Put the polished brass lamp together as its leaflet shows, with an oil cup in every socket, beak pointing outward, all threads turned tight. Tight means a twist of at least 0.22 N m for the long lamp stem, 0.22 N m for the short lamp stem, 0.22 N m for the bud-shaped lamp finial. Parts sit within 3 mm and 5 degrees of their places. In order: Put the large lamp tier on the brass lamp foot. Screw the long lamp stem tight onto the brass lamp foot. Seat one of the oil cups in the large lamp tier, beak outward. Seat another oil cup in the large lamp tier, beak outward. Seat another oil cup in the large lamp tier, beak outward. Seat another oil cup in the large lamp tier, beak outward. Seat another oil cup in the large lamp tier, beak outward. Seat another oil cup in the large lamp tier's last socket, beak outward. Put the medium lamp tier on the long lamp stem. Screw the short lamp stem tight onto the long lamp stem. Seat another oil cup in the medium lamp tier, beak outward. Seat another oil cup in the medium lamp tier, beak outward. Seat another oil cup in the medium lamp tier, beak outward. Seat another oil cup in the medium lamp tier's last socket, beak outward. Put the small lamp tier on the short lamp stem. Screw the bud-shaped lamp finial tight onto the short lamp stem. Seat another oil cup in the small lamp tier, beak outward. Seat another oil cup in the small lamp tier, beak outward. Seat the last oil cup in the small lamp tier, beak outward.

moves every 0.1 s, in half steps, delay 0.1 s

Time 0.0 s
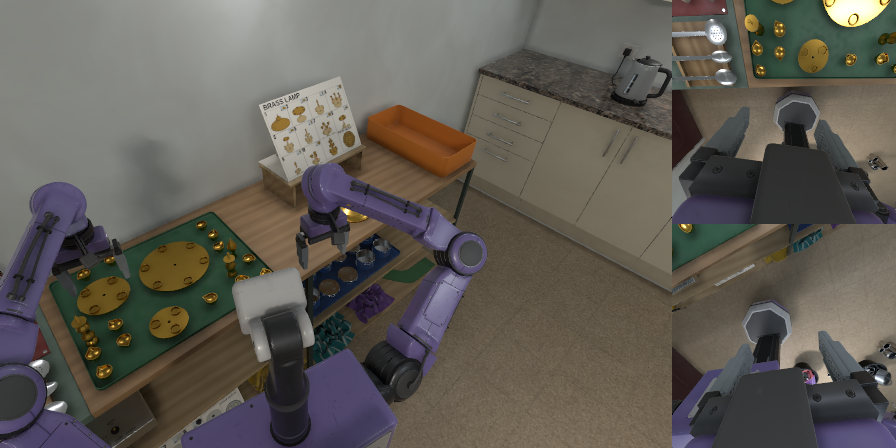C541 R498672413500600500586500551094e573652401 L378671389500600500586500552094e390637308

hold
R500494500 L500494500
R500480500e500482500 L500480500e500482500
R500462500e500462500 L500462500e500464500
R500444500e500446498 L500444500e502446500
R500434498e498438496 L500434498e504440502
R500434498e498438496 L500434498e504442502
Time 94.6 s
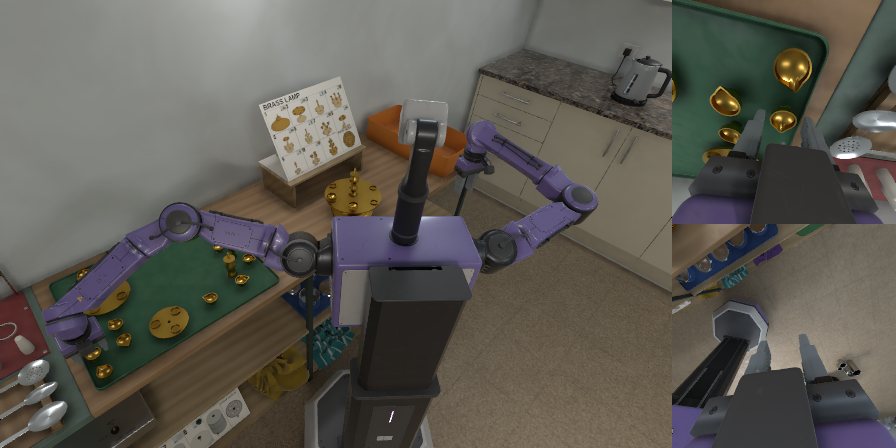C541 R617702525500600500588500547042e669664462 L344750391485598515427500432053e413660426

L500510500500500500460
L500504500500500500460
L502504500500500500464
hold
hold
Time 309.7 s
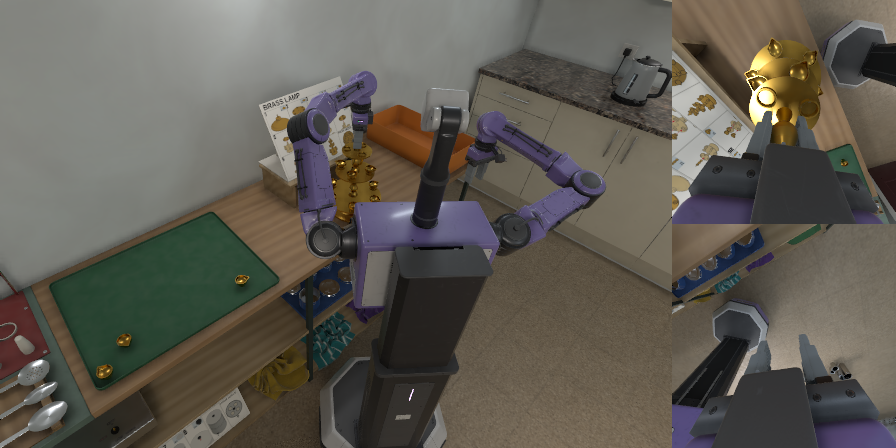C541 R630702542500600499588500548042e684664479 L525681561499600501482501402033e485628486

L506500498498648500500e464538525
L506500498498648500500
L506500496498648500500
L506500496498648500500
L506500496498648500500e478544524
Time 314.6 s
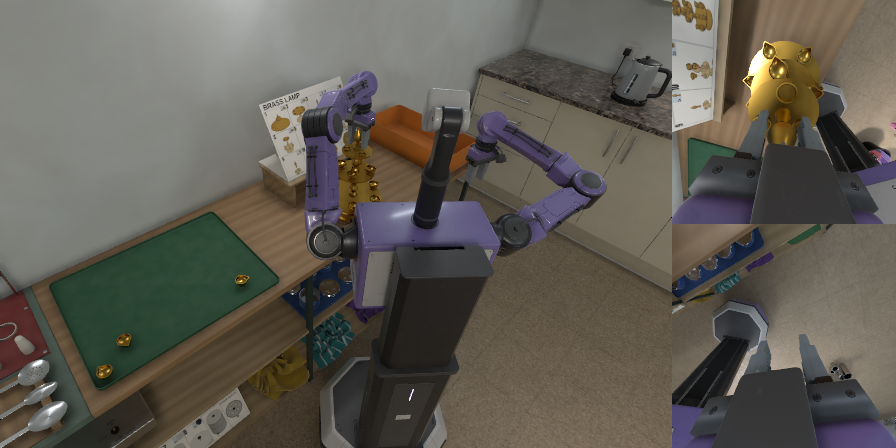C541 R631702542500600499588500548042e684664479 L525681560500600500591500458044e497621481

L500500500500354500500
L500498500500354500500
L500498500500354500500
L498498500500358500500
L498500500500376500500
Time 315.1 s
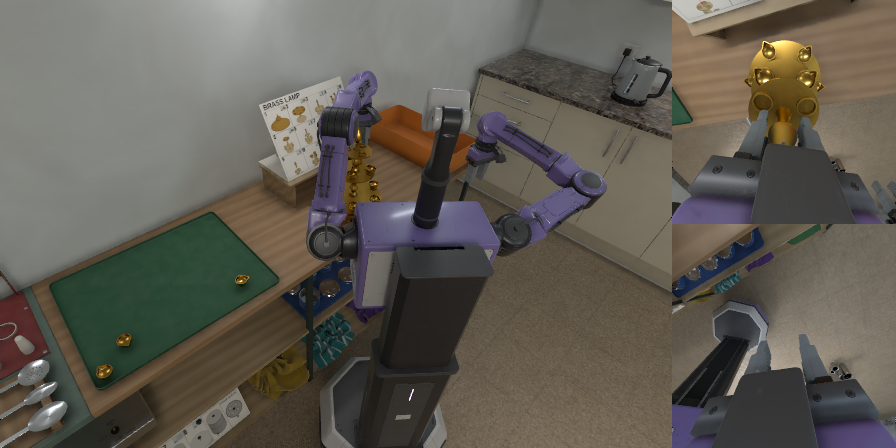C541 R631702542500600499588500548042e684664479 L525681560500600500584500555044e507620479

L500500500500402500500
L500500500502434500500
L500500500502462500484
L500500500500502500500
L500500498500540500500
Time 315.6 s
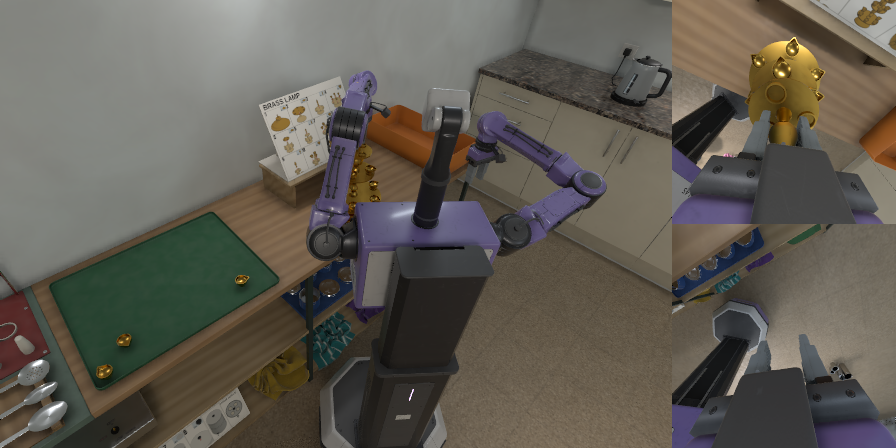C541 R631702542500600499588500548042e684664479 L525681560500600500550500586033e511620478

L500500498500582500500
L500500500500614500500
L500500500500636500493e449502512
L500500500500646500504
L500500500500648500500
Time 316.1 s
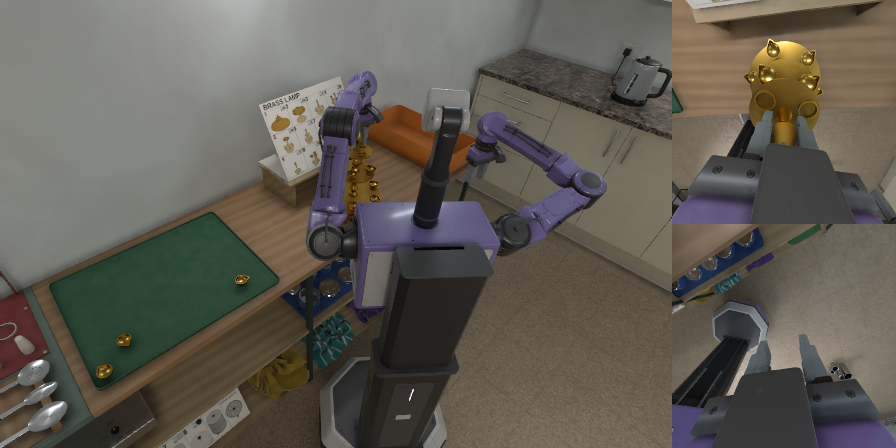C541 R631702542500600500588500548042e684664479 L525681560500600500595500530033e504620479

L502500500500648500500
L502500500500648500500
L502500500500648500500
L504500500498648500500
L504500500498646500500
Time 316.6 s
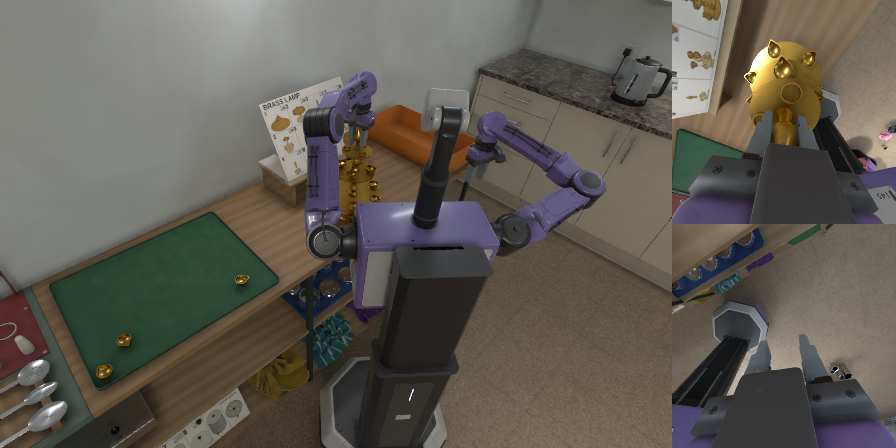C541 R631702542500600500588500548042e684664479 L525681560500600501575501434033e494622482

L504500500498646500500e450528524
L504500500500648500500
L504500500498648500500
L506500498498648500500
L506500498498648500500
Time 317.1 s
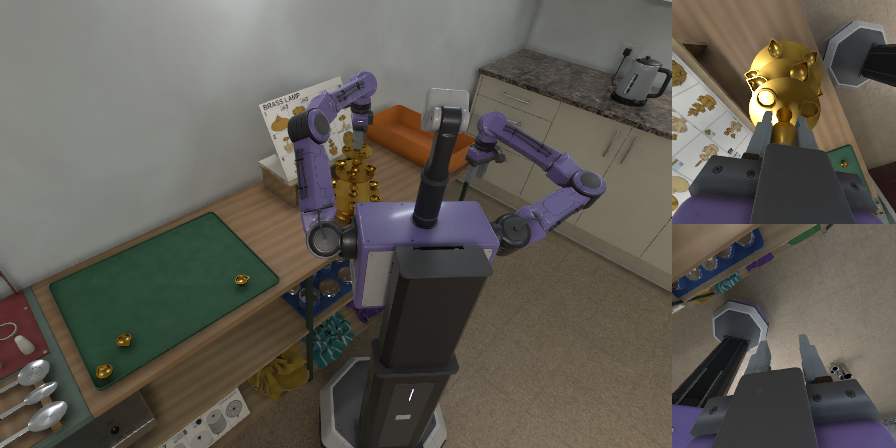C541 R631702542500600499588500548042e684664479 L525682561500600501482501402033e485627486

L506500498498648500500
L506500498498648500500e466542526
L504500496498648500500
L504500496498648500500
L504500496498648500500
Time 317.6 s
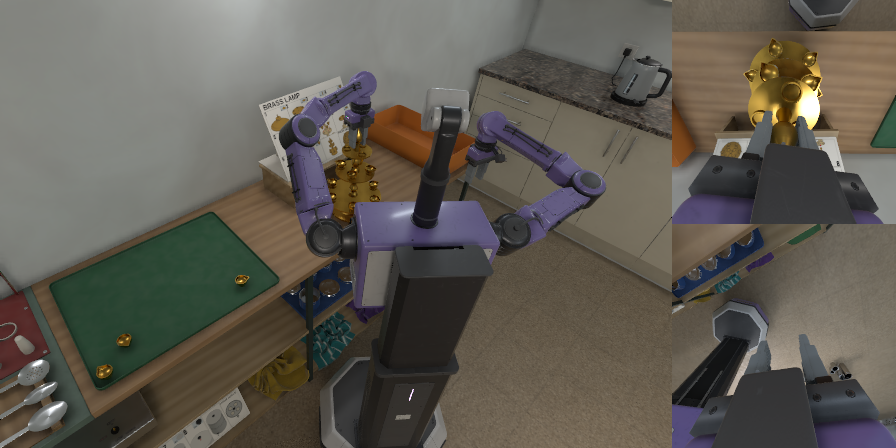C541 R631702542500600499588500548042e684664479 L525682561500600500407500464033e478635491

L504500496500648500500
L504500496498648500500e482546523
L504500496498648500500
L502500496498644500500
L502500496498624498500
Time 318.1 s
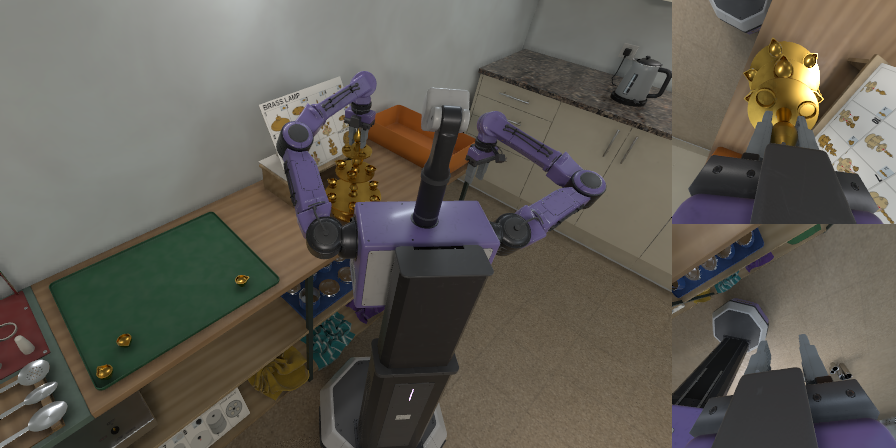C541 R631702542500600499588500548042e684663479 L525682561499600500421500561033e475643495

L502500496500598498500
L502500498500562498500
hold
L502500498498512500500
hold
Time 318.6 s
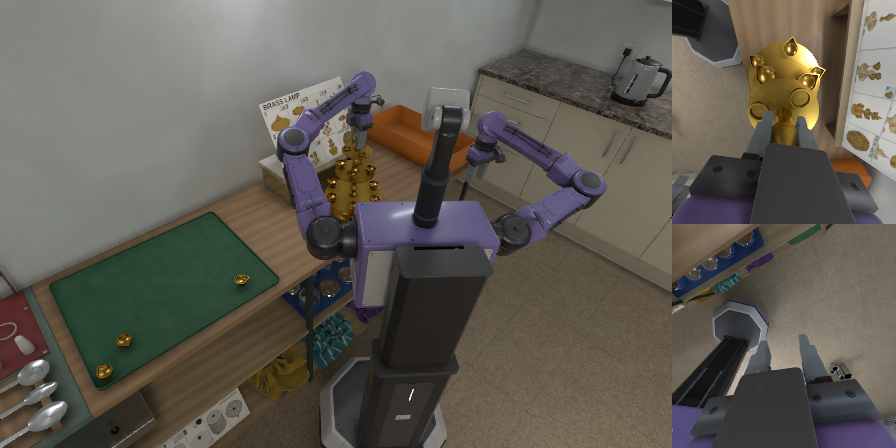C541 R631702542500600499588500548042e684663479 L525682561500600500455500589033e474647497

hold
hold
L502500498498478500511
L502500498500452498500e502492496
L500500498500416498500
L500500498500388498500
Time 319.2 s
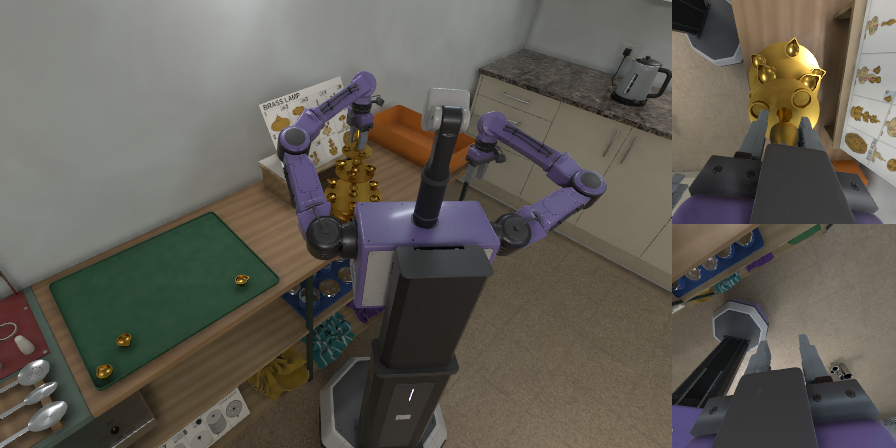C541 R631702542500600499588500548042e684664479 L526682560500600500443500582044e474646496

L498500498500370500500
L500500500500362500500e513460481
L500498500500358500500
L500498500500358500500
L498498500500358500500
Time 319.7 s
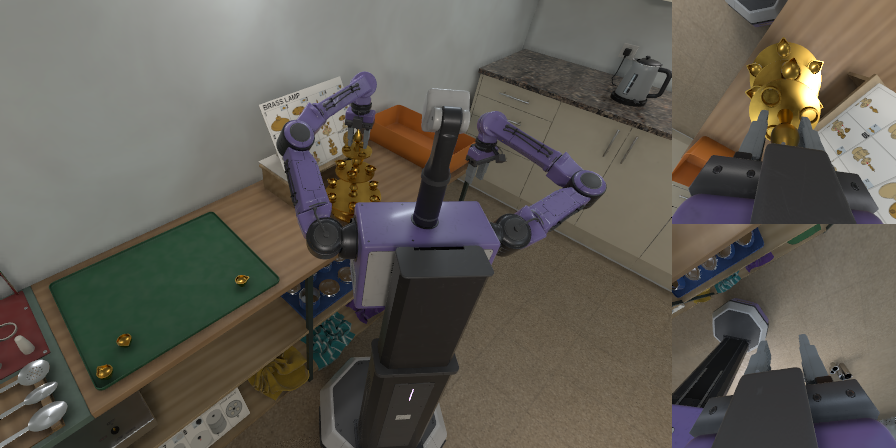C541 R631702542500600500588500548042e684664479 L526682560500600500401500516044e476639493

L498500500500358500500e521462478
L498498500502358500500
L500500500500358500500
L500498500500358500500
L500500500500358500500e533468480
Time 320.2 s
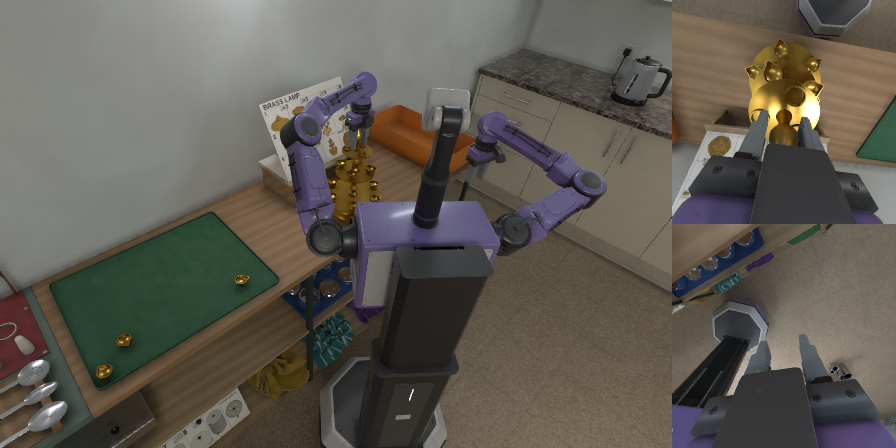C541 R631702542500600499588500548042e684663479 L525682560500600500432500426044e481631489

L498498500500358500500
L498500500500358500500
L498498500500358500500
L500498500500358500500
L500498500500358500500
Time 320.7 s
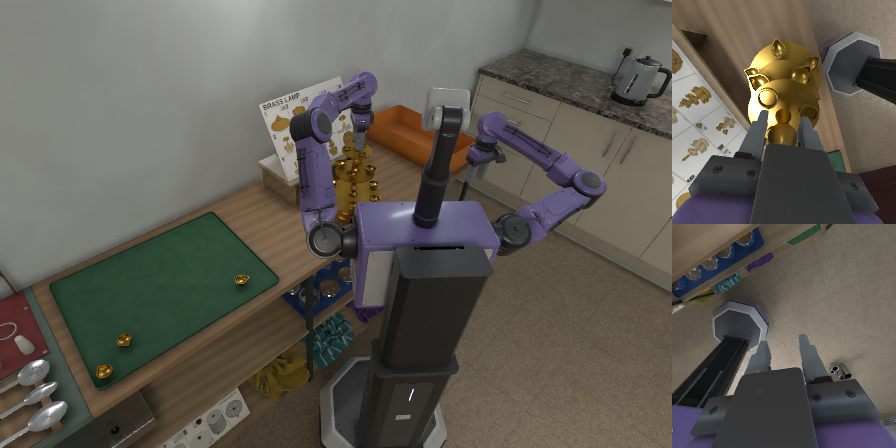C541 R631702542500600499588500548042e684663479 L525682560500600500524500403044e488625485

L500500500500356500500e545482481
L498500500500356500500
L498500498500358500500
L500500498500358500500
L500498500500358500500
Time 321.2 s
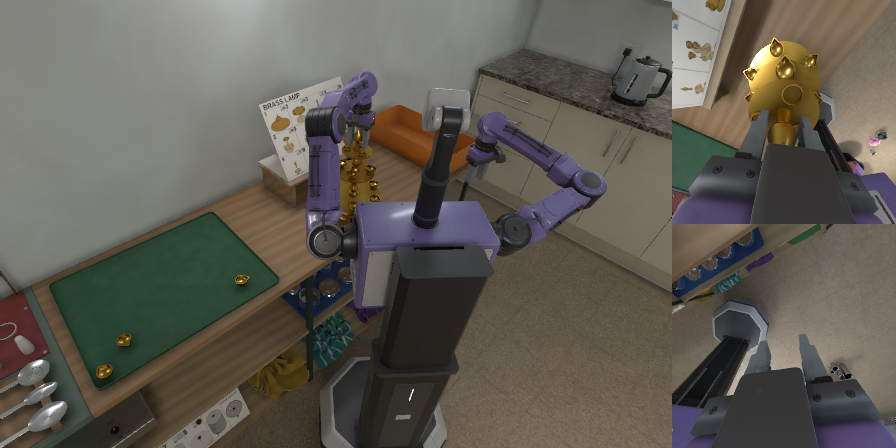C541 R631702542500600499588500548042e684664479 L525682560500600500597500477044e500620480

L500498500500358500500
L500498500500358500500
L500500500500358500500
L500500500500362500500
L500500500500380500500e526502494
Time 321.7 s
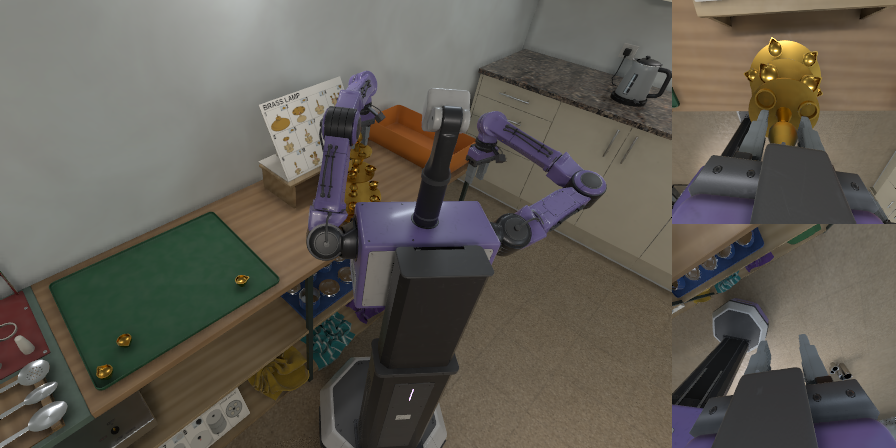C541 R631702542500600499588500548042e684663479 L525682560500600500579500561044e508620479

L500500500500404500500e506500498
L500500500500434500500
L498500500500462500484
L498500500500500500500
L500500498500538500500
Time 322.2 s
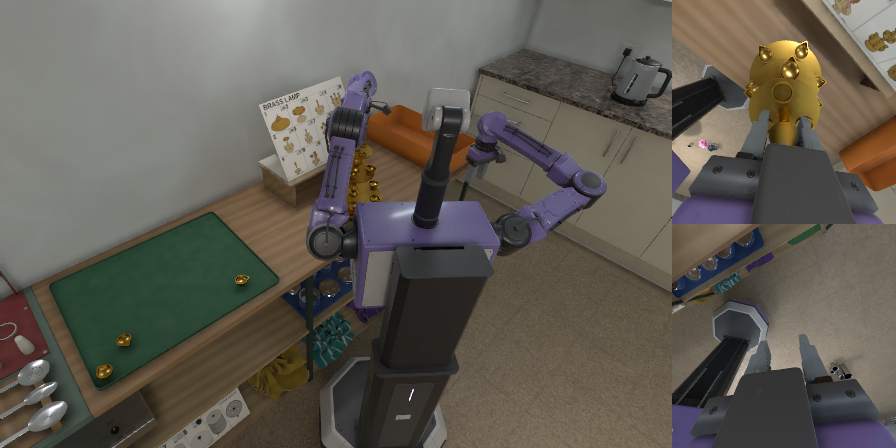C541 R631702542500600500588500548042e684663479 L525682560500600499527501596033e511620478

L500500498500578500491
L500500498500610500500
L500500500500630500500
L500500500500638500500
L500500500500638500500
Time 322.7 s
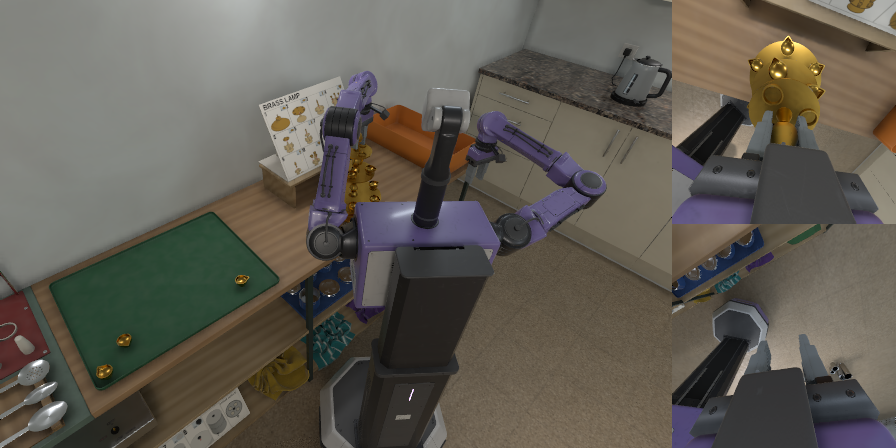C541 R631702542500600500588500548042e684664479 L525682560499600500577501564033e505620479

L500500500500640500500e447510514
L502500500500640500500
L502500500498640500500
L502500500498640500500
L502500500498640500500
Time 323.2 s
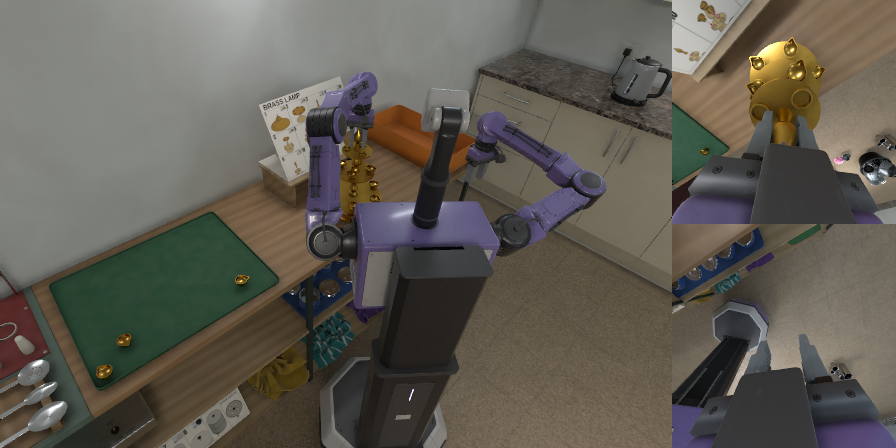C541 R631702542500600500588500548042e684664479 L525682560499600501598501483033e497621481

L504500500500640500500
L504500500500640498500e451524521
L504500500498640498500
L504500500498640498500
L506500500498640500500
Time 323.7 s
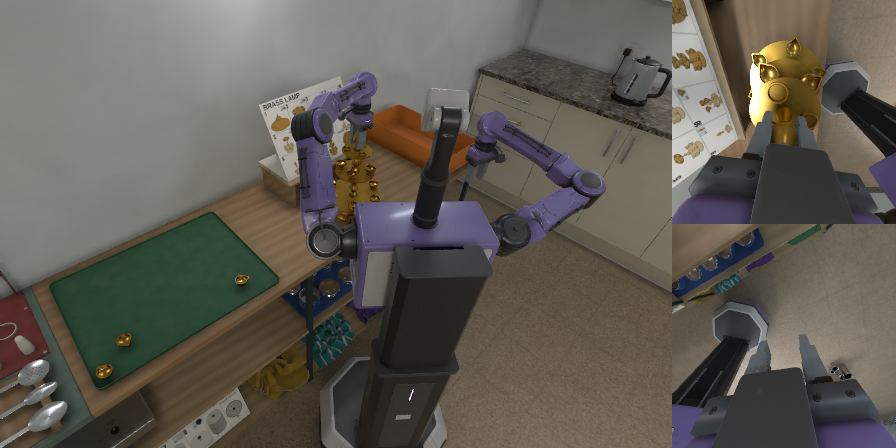C541 R631702542500600500588500548042e684664479 L525682560499600501541501409033e488625485

L506500498498640500500e462536525
L506500498498640500500
L506500498498640500500
L506500498498640500500
L506500496498638500500
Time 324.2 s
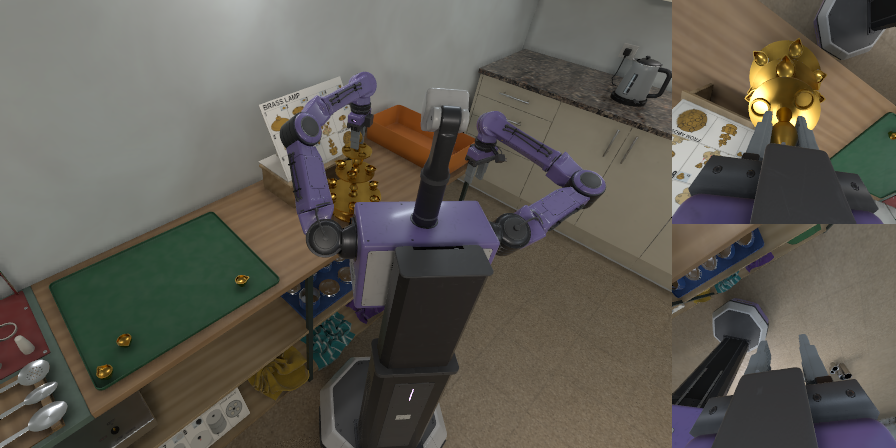C541 R630702542500600499588500548042e684664479 L525682561500600501440501420033e479633490

L504500496498628500500e479540522
L504500496498616500500
L504500496498598500500
L504500496500584500500
L504500496500576500500
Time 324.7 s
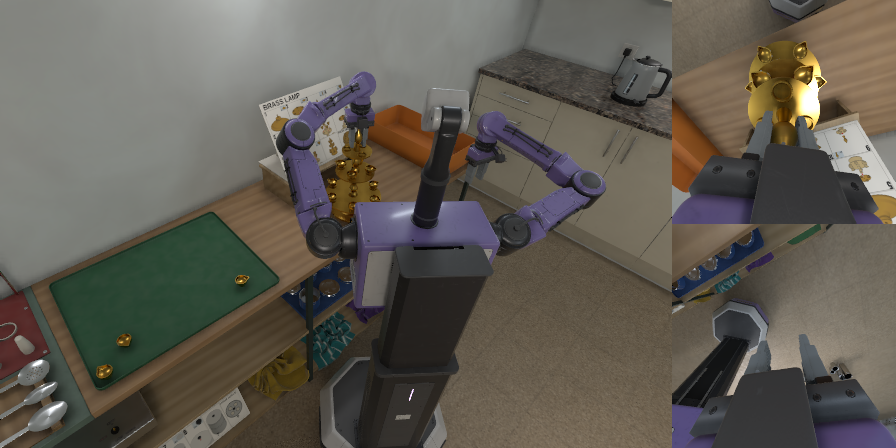C541 R631702542500600499588500548042e684664479 L525682561500600500401500490033e476640493

L504500496500572500500
L502500496500572500500
L502500498500572500500
L502500498500574500500e495526516
L502500500498572500500
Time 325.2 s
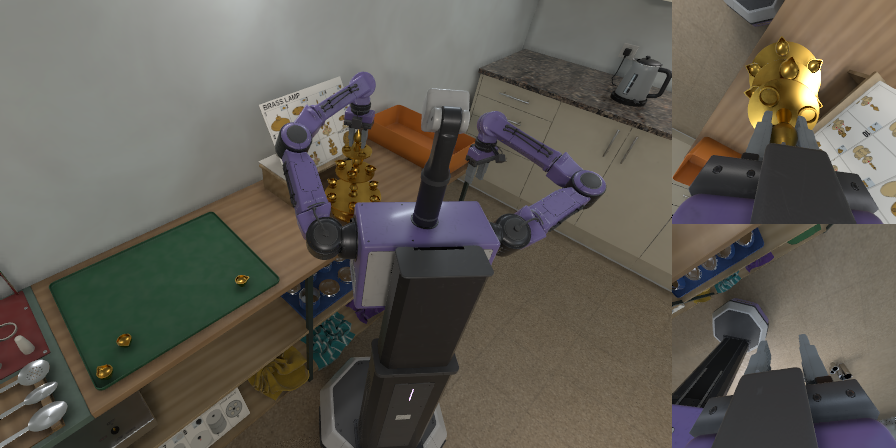C541 R631702542500600500588500548042e684664479 L525682560501600500405501533034e474643495

L504500500498572500500
L504500500500568500500
L502500498500552500500
hold
hold
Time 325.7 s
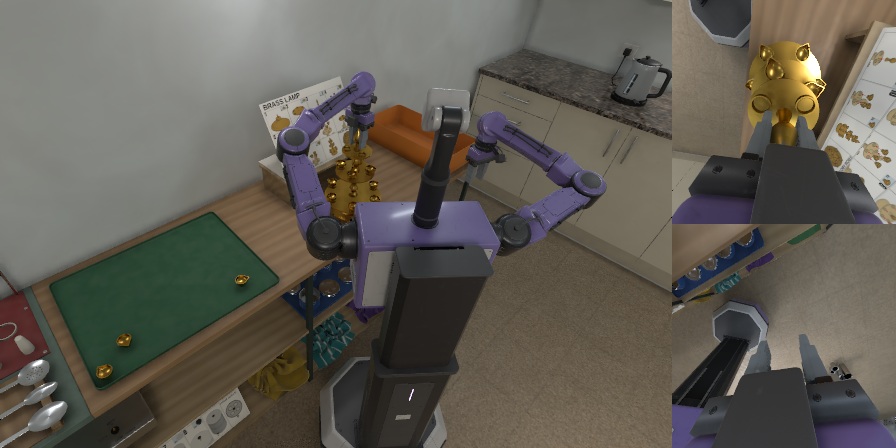C541 R631702542500600499588500548042e684664479 L525682560500600500430501571034e474647497

hold
hold
hold
Le504484494
L504500498e509464483
Le516446475
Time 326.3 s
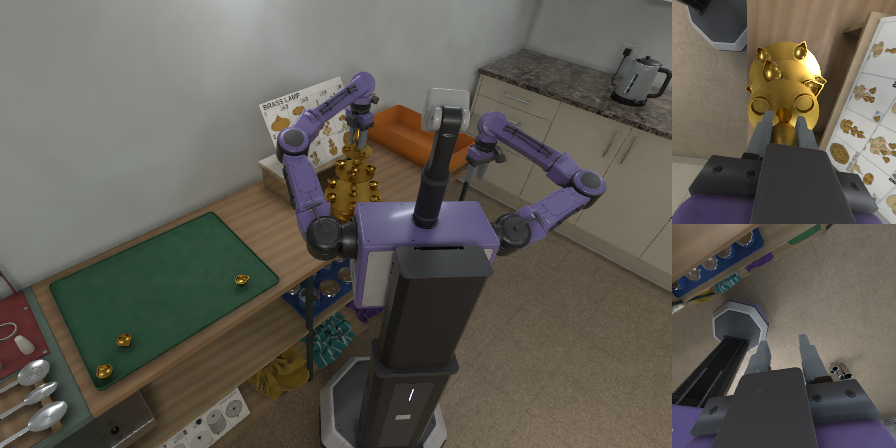C541 R631702542500600499588500548042e684664479 L525682560501600500433501575033e474646496

Le522438470
Le528436468
Le534438468
Le542440467
Le548444467
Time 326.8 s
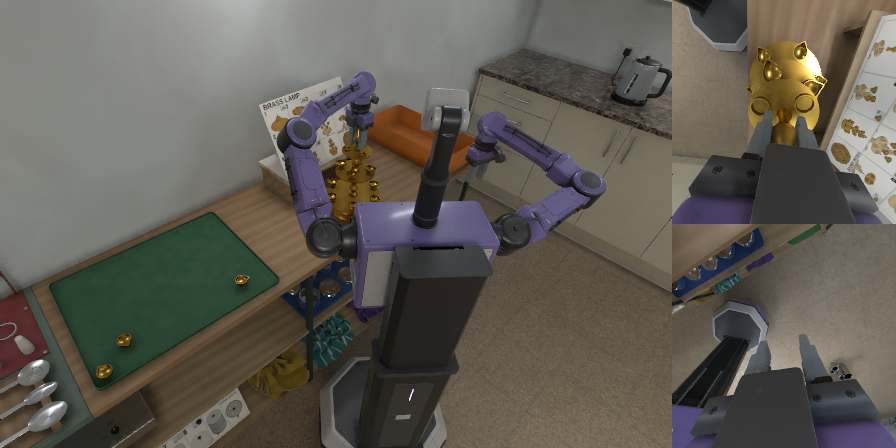C541 R631702542500600499588500548042e684664479 L525682560501600499434501575033e479634490

L502502498e552446466
L502500498e544458473
hold
hold
hold
